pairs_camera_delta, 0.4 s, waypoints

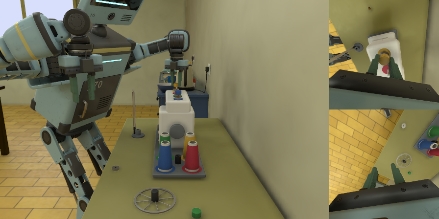R -237 -37 777, 0 96 27, 74 -18 65, 38. L 60 -131 1345, 0 96 27, 90 12 -41, 27. Base. Camera 517, 0 -96 -27

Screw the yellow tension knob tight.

R: position x=+0 y=+0 z=+0 | L: position x=-1 y=+0 z=+0 rotation rx=+0.0 ry=+11.1 rz=+3.1 grip=-27 | base forward=+0 left=+0 turn_left=+0.0
